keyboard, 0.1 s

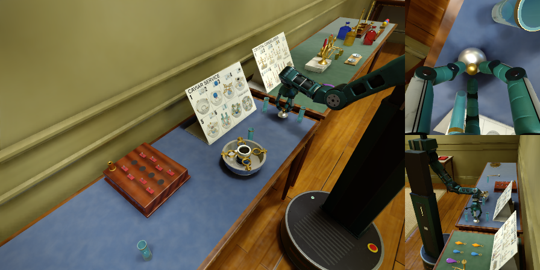R 432 732 1050, 0 100 0, -64 0 -77, 25, tips 0 -21 152, 18 10 153, -18 10 153. Base. Camera 788, -3 66 75, 100 4 0

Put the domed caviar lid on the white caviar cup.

> f3 x9 index -1 -1 0 middle 1 -1 0
